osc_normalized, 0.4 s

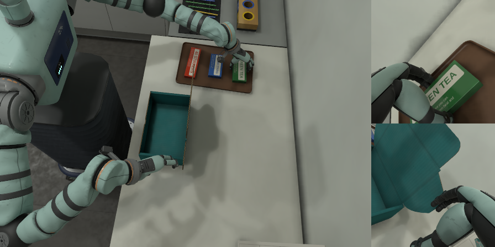R 441 -301 182, 19 9 -98, 89 41 21, 65, tips 13 0 105, 18 78 105, 3 78 105. L 703 208 20, 0 0 -100, -100 0 0, 54, tips 13 -7 105, 18 -74 105, 4 -74 106. Base. Camera 511 -502 941, -1 42 -91, 100 9 3

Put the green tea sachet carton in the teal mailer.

[0.000, 0.000, 0.000, 0.000, 0.000, 0.000, -0.61, 0.000, 0.000, 0.000, 0.000, 0.000, 0.000, 0.000, 0.000, 0.000, -0.001, 0.000, 0.019, 0.000, 0.000, 0.000, 0.07, 0.003, -0.036, -0.009, 0.000, 0.036, -0.001, 0.000, 0.026, -0.003, 0.000, 0.000, 0.000]
